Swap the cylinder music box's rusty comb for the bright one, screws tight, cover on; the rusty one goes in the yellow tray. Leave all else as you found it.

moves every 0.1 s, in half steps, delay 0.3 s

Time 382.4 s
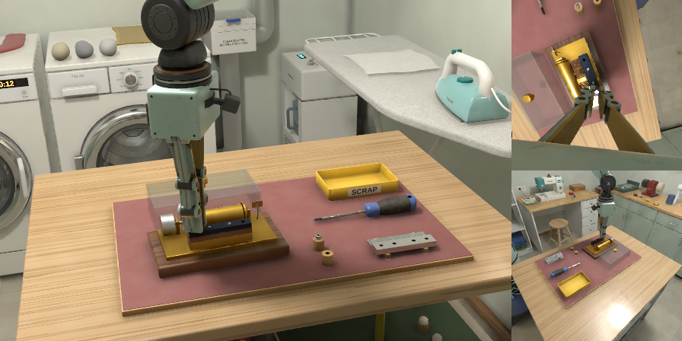C525 R469635509500600500490500400009e544466474

R500500500500420500500
R500500500500420500500
R500500500500420500500
R500500500500420500500
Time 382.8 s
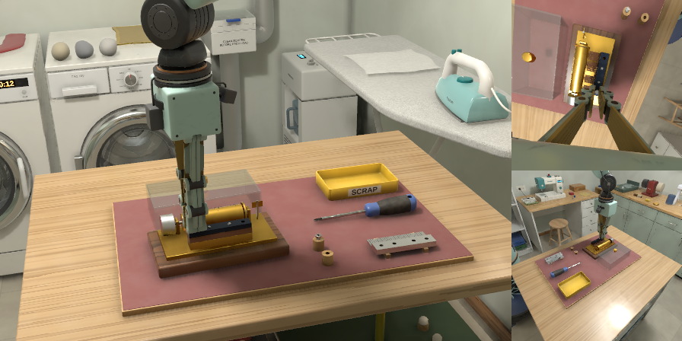C525 R469635509500600500549500413009e544466474

R500500500500418500500
R500500500500418500500
R500500500500420500500
R500500500500420500500
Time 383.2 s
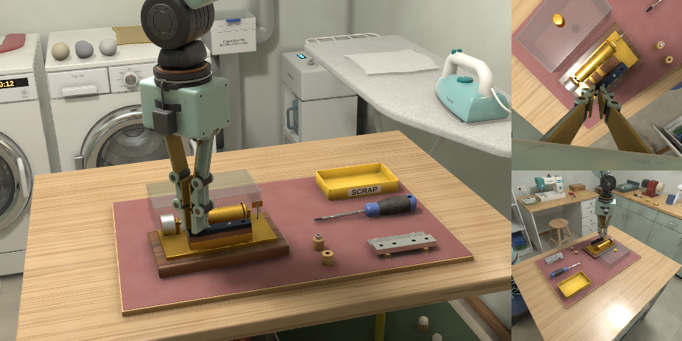C525 R469635509500600500590499457009e544467474

R500500502500420500500
R500500502500420500500
R500500500500420500500
R500500500500420502500
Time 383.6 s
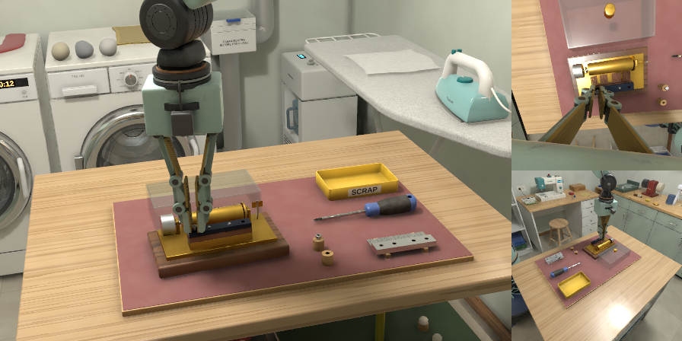C525 R469635509500600500599500516009e544467474

R500500500500420502500
R500500502500420500500
R498500502500418500500
R498500500500418500500
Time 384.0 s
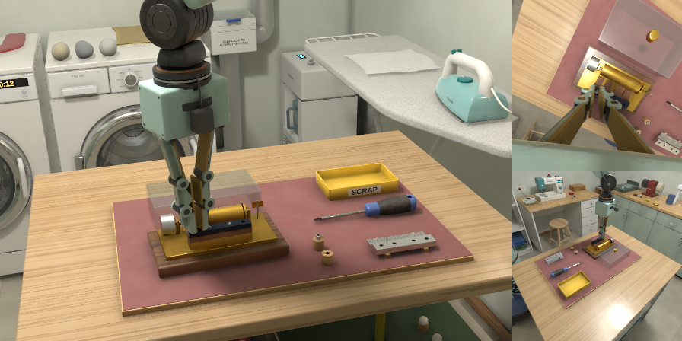C525 R469635509500600500572500569009e544466474

R498500500502420500500
R500500500502420500500
R500500500500420502500
R500500500498420500500
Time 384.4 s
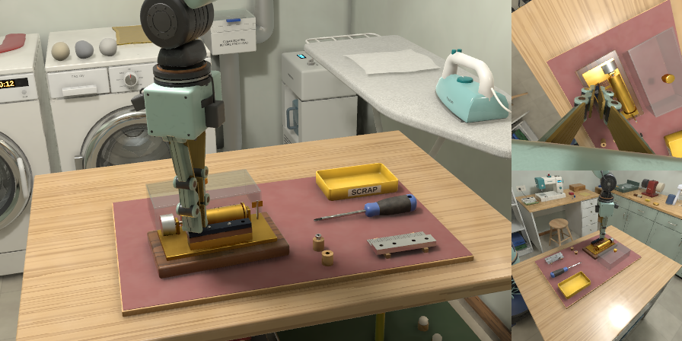C525 R469635509501600499519500598009e544467474

R498500500500420500500
R498500500502418500500
R500500500500418502500
R498500500500420500500
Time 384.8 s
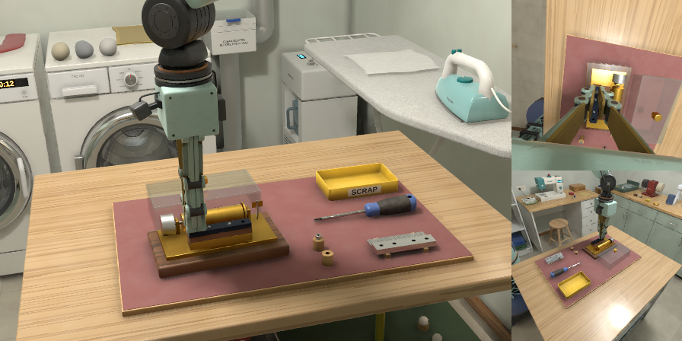C525 R469635509500600499460501592009e544466474

R498500500500420500500
R500500500500418500500
R500500500500420500500
R500500500500420500500
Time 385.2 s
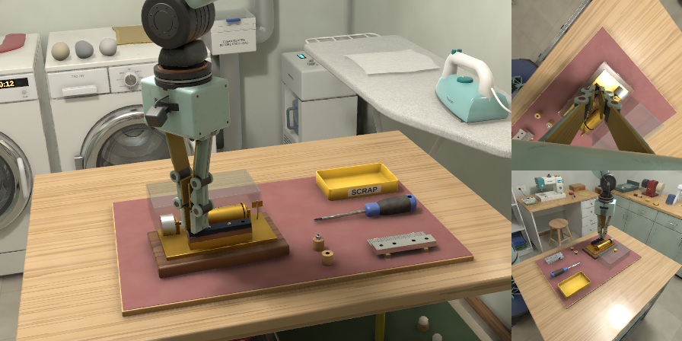C525 R469635509500600500415500552009e544466474

R500500500500418500500
R500500500500418500500
R500500500500420500500
R500500500500420500500
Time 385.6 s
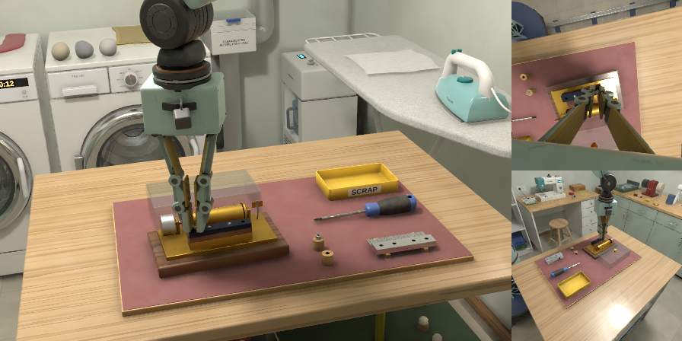C525 R469635509501600500400501494009e544466474

R500500500500420500500
R500500500500422500500
R500500500500450500500
R500500500500482500500
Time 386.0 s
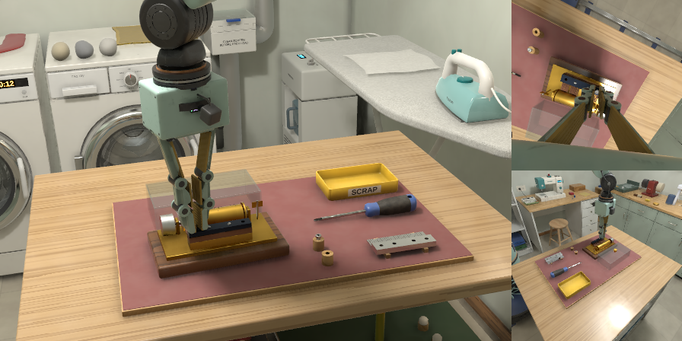C525 R469635509500600500422500438009e544466474

hold
hold
R500500500498500500510
R500500500500500500508
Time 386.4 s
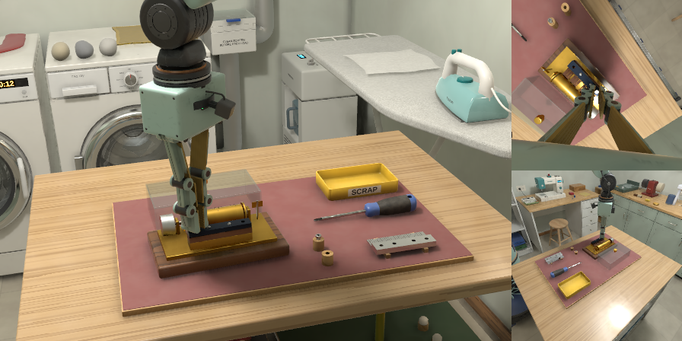C525 R469635509500600500444501417009e544466474

hold
hold
hold
hold
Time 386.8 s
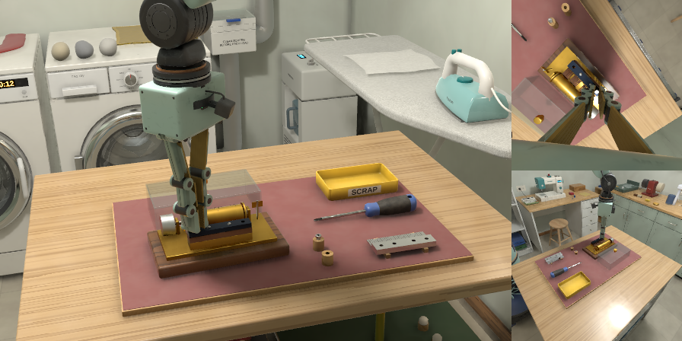C525 R469635509500600500444500417014e544466474

R500500500500512500500
R500500500500536500500
R500500500500558500500
R500500500500572500500
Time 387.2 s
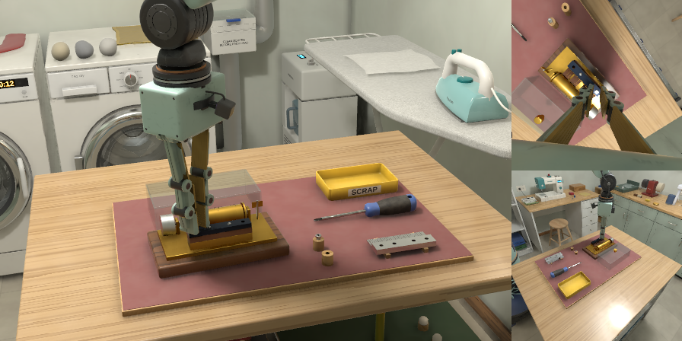C525 R469635509500600500443500418017e544466474

R500502500500578500500
R500502500500580500500
R500500500500580500500
R500500500500580500500
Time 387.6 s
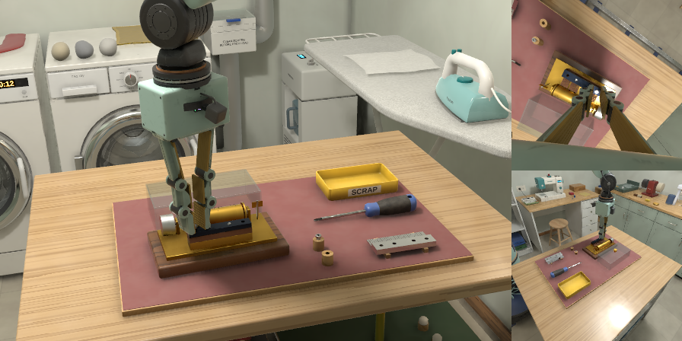C525 R469635509500600500413500451017e544466474

R500500500500580500500
R500500500500580500500
R500500500500580500500
R500500500500580500500
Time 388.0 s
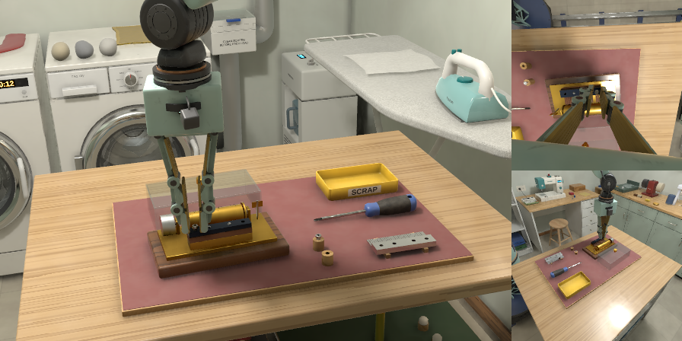C525 R469635509500600500401500517017e544467474

R500502500500580500500
R500500500500580500500
R500500500500578500500
R500500500500578500500
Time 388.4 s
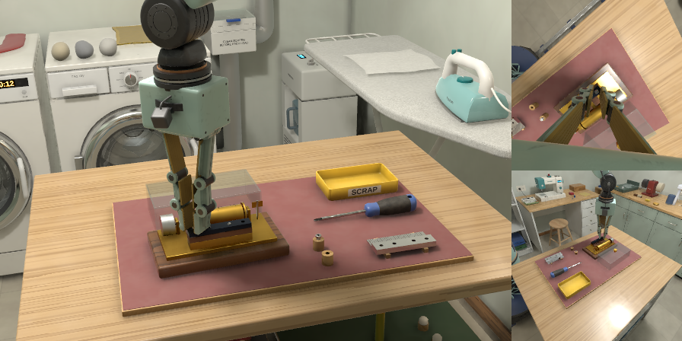C525 R469635509500600500423500564017e544466474

R500500500500580500500
R500500500500580500500
R500500500500580500500
R500500500500580498500
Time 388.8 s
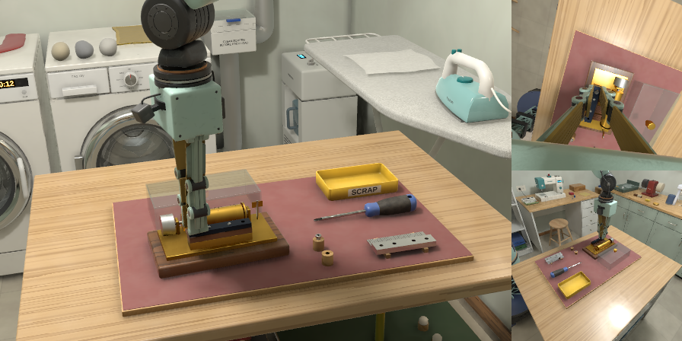C525 R469635509500600500473500596017e544466474

R500500500500580498500
R498500500500580500500
R500500500500578500500
R502500498500580500500
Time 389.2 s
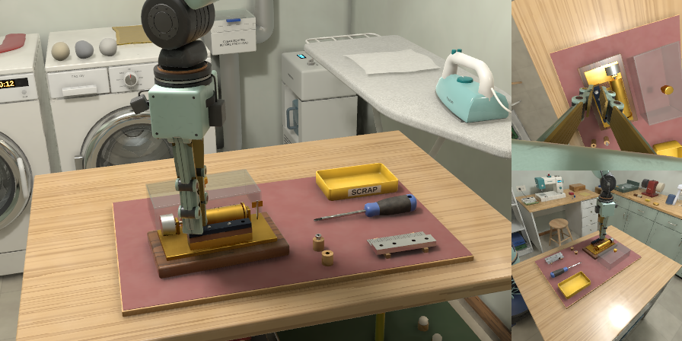C525 R469635509500600500533500594017e544467474

R500500500500580500500
R500500500500580500500
R500500500500580500500
R500500500500580500500
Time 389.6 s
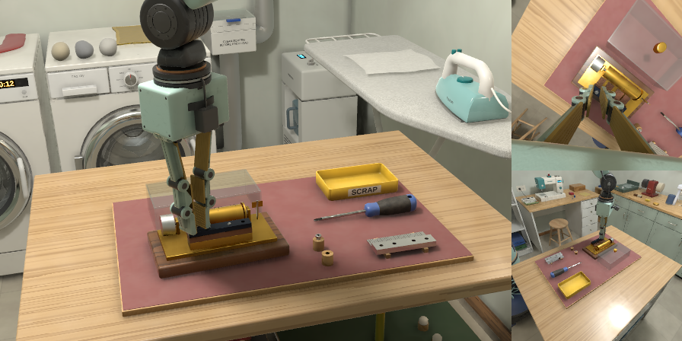C525 R469635509500600500580500559017e544466474

R500500500500580500500
R500500500500580500500
R500500500500578500500
R500500500500578500500
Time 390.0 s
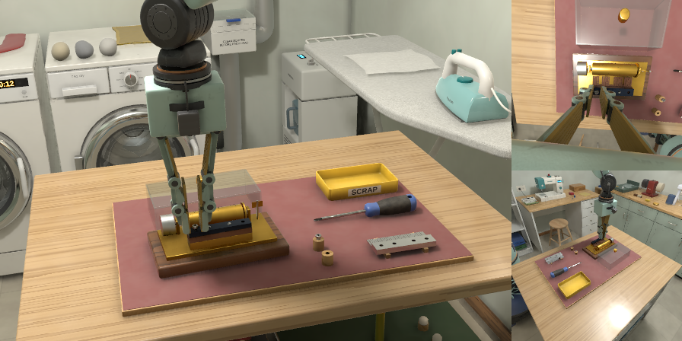C525 R469635509500600500600500503017e544466474

R500500500500580500500
R500502498500580500500
R500502500500580500500
R500500500500580500500
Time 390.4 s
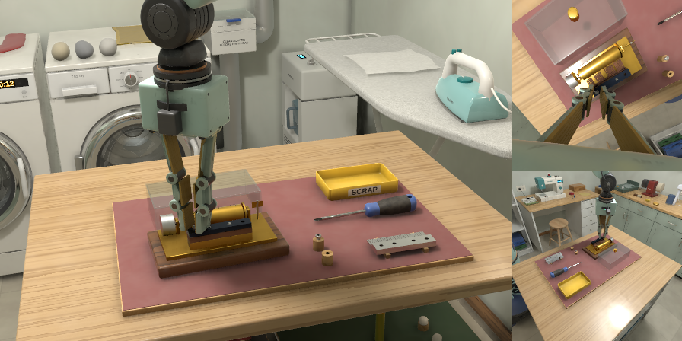C525 R469635509500600500584500446017e544466474

R500498500500580500500
R500498500500580500500
R498500500500578500500
R500502500500572500500
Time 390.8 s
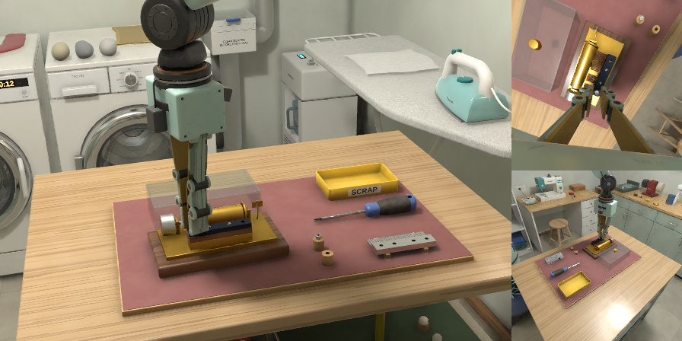C525 R469635509500600500539500408017e544466474

R500500500500562500483
R500500500500536500500
hold
hold
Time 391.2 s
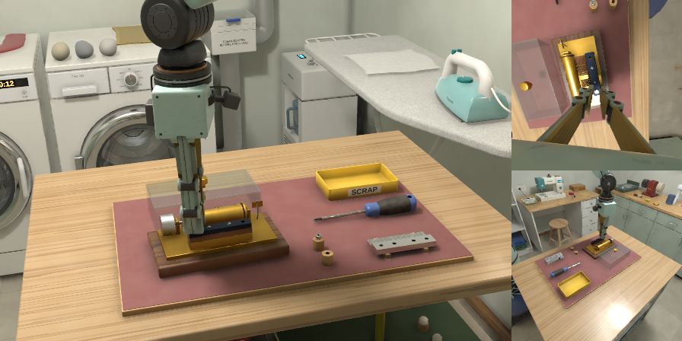C525 R469635509500600500478500402017e544466474

R500500500500494500500
R500500500500466500500
R500500500500434500500
R500500500500420500500
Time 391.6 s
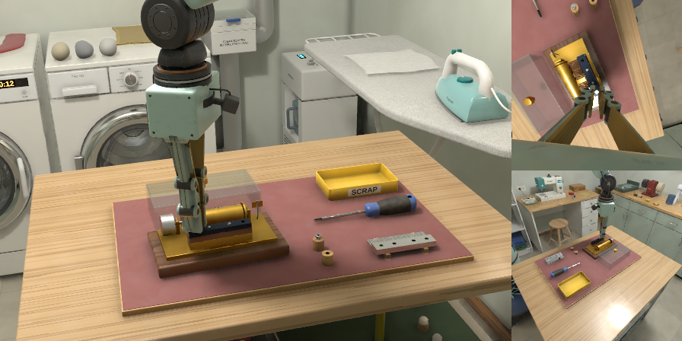C525 R469635509500600500475500403009e544466474

R500500500500420500500
R500500500500420500500
R500500500500420500500
R500500500500420500500
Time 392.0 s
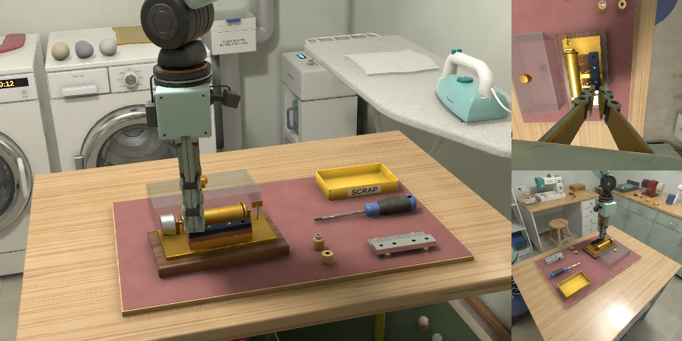C525 R469635509500600500521500402009e544466474

R500500500500420500500
R500500500500418500500
R500500502500420500500
R500500502500420500500
